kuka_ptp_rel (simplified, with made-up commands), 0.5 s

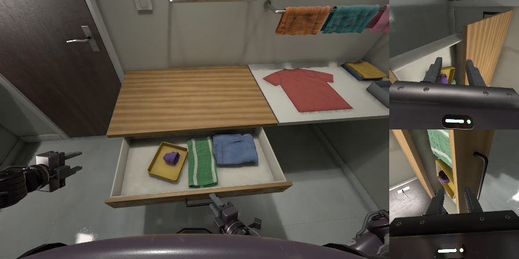R joints 25 49 -120 118 67 -24 -49, 286 -70 786, 75 41 -51, -54 -5 -84, 39. L joints 60 116 -100 128 -6 -8 -8, 391 428 918, 70 -8 -71, 70 -8 71, 45. Torso joints 741. Base. Head 0 52. Camera 127 2 1445, 62 0 -79, 0 -100 0

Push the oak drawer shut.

R: PTP_REL {A1 -3.25, A2 -3.21, A3 -0.61, A4 -9.08, A5 -1.75, A6 5.74, A7 5.72}
